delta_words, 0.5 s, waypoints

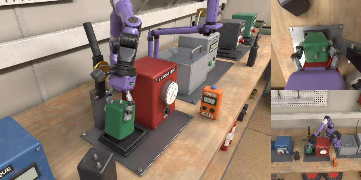R -67 323 460, -21 94 -26, -78 0 63, 66. Camera 1287, -2 48 88, 100 4 0

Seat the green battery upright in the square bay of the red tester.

R right 2 down 7 away 4 tipaway 9 tipright 7 close 10
